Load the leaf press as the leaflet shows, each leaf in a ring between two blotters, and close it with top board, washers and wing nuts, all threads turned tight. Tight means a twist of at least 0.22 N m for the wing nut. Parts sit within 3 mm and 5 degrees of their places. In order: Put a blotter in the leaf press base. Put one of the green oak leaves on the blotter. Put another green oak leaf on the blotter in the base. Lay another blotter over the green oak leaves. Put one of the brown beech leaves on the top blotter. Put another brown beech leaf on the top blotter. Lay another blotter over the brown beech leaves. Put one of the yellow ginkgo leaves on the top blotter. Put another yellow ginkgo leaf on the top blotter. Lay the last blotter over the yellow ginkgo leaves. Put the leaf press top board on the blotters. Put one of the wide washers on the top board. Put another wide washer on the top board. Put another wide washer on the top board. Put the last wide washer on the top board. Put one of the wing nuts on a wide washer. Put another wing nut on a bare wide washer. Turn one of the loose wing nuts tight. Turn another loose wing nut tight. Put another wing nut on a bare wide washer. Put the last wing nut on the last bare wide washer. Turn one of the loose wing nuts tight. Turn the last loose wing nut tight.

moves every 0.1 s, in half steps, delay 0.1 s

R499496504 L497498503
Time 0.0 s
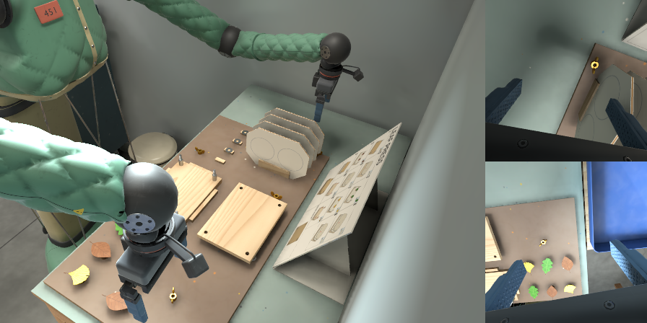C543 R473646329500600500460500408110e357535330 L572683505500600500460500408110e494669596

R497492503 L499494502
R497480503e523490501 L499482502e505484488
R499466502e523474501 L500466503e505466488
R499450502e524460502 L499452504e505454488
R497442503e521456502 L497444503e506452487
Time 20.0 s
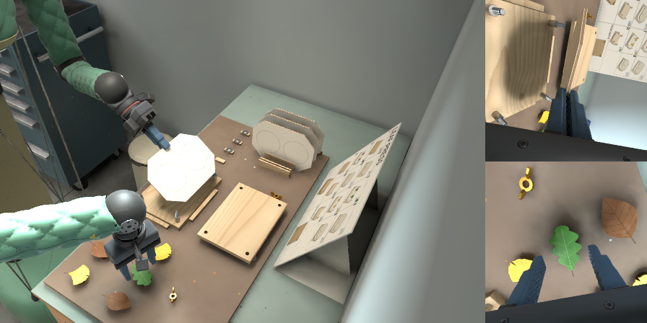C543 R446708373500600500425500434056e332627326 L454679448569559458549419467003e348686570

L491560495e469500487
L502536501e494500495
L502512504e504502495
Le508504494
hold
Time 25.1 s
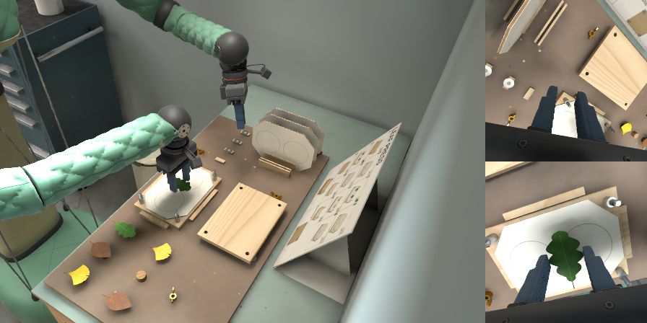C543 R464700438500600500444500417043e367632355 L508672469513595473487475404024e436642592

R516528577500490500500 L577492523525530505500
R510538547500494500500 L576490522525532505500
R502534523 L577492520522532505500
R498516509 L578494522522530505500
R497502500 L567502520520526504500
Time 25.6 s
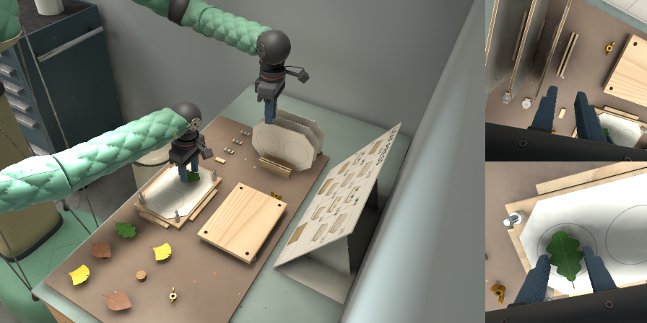C543 R468708452500600500449500414043e374637368 L529671475502600490461492408024e450632582

L550512516514520502500
L528516510509512502500
hold
hold
L497494500500500497500
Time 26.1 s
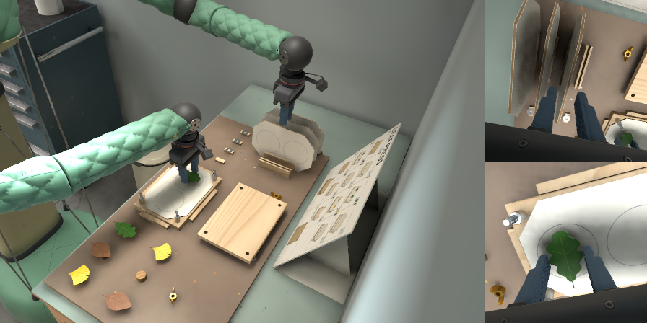C543 R468708452500600500449500414043e374637368 L539674478499600500450499413024e457627575

hold
hold
hold
L497498497
R497498497 L495496496
L495496496
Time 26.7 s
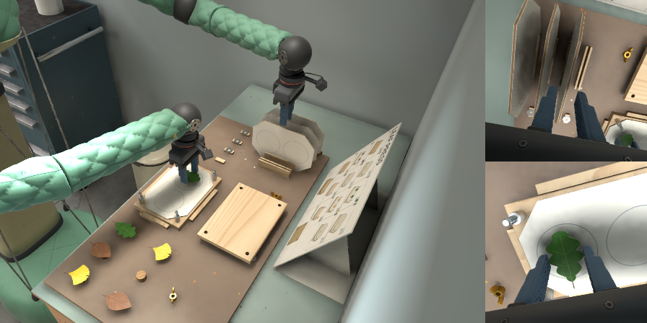C543 R468708452500600500449500414043e374637368 L539674478500600500450500413024e457627575

R497496497
L496496499
hold
R497500500
R497508500
R496518499
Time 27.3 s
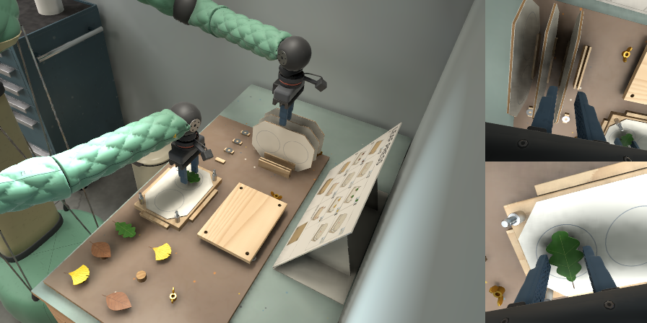C543 R468708452500600500449500414043e374637368 L539674478500600500450500413024e457627575

R496514499
R497506500500500497510
R497498500500500497509
R496498499500500500500
R498496499
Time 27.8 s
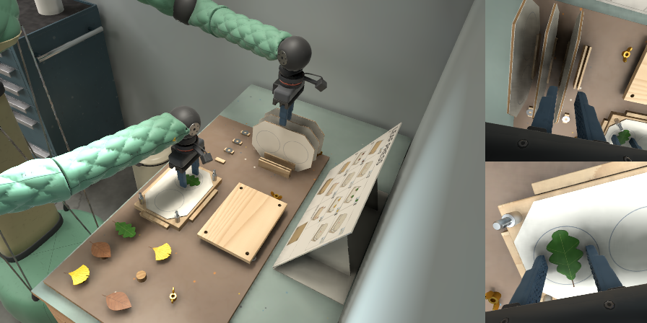C543 R468712452500600500449500414053e373638369 L539674478500600500450500413024e457627575

R498492499
R495470496e510486498
R488450487500502500504e506480484
R466444463e485480459
R442460438500502500500e459490440
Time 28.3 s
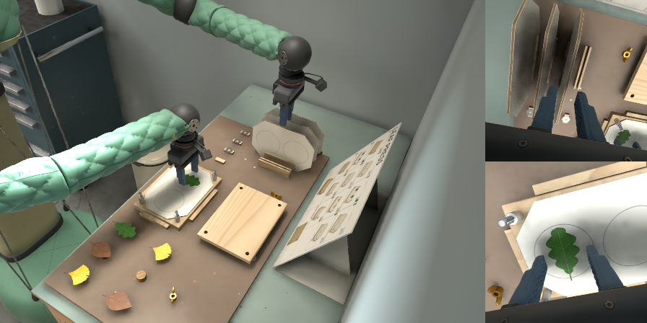C543 R467705450500600500449500414056e372635364 L539674478500600499450500413024e456627575

R428478418500504500500e441494427
R425494416500504500500e435498432
R425504413500504500500e431496433
R425504416500504500500e428494437
R425506416500506500500e425492440
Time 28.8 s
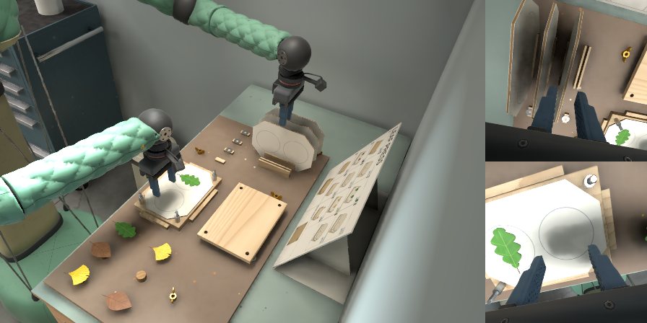C543 R451702432501600500446500416056e357634347 L539674478500600500450500413024e456627575

R428506418e427492444
R432508422500504503500e430490449
R437512429e435492459
R450516442500504500500e449494470
R463520461
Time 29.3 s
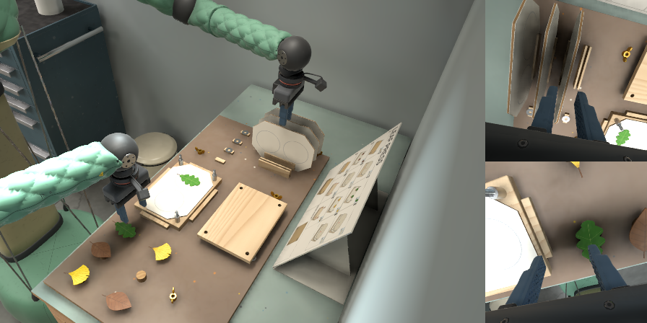C543 R434705411500600500443500418056e337631332 L539674478500600499450500413024e456627575

R478512479
R492502494
hold
hold
R496510499 L497514497
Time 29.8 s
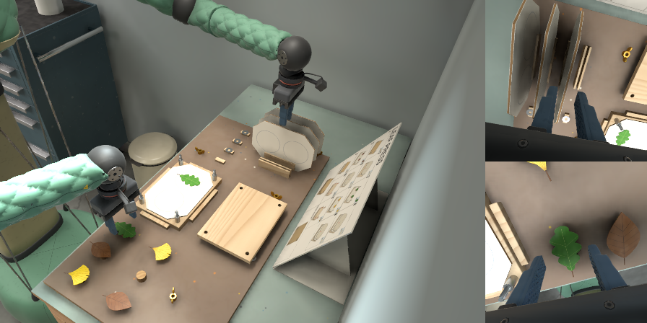C543 R429707406500600500442500418056e331631329 L539674478500600499450500413024e456627575

R496524499 L497530497
R496530499 L498538499
R498524499 L500532500
R497514500500500500500 L498520499
L497508500
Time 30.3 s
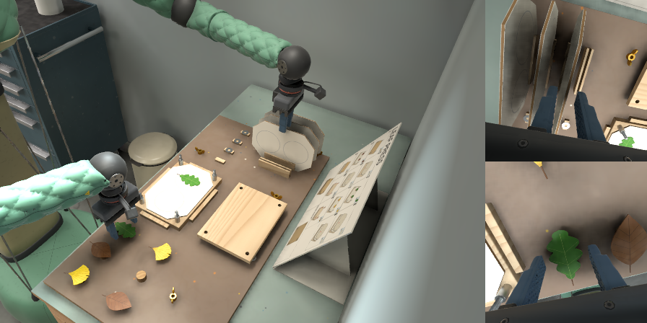C543 R429713406500600500442500418056e330633330 L539681477500600500450500413024e455630574

R497498500
R498498499500500500484 L494496500500500500476
hold
hold
R497496500
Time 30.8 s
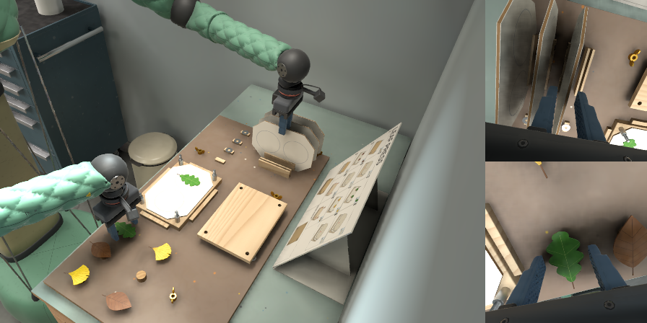C543 R429714406500600500442500418044e331634331 L539682478500600499450499413024e455630574

hold
hold
R497498500500500500496
hold
R497494500 L497492500
R498472499 L498468499
